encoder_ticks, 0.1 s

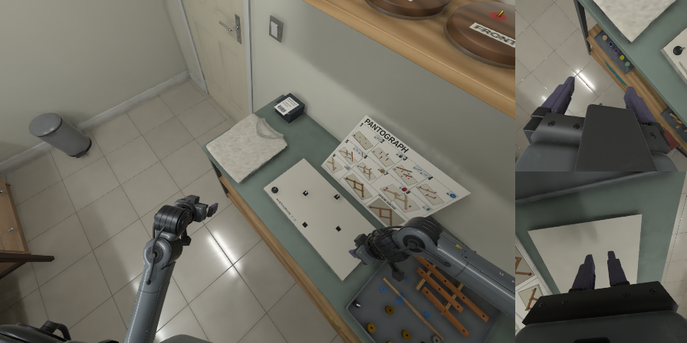R joints 59 64 -93 111 -65 -24 78, 346 -329 98, 0 0 -100, -81 59 0, 26. L joints -27 -2 3 133 -3 -78 0, 369 260 164, 47 2 -88, 1 -100 -2, 94. Torso joints 574. Base. Camera 220 14 865, 42 10 -90, 23 -97 0
2717,2777,989,3312,1314,1780,2936,26,1744,2029,2086,3556,2010,1163,2046,94,574,0,0,2048

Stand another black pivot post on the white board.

2689,2857,958,3401,1363,1741,2921,26,1744,2031,2084,3557,2011,1163,2047,94,573,0,0,2048
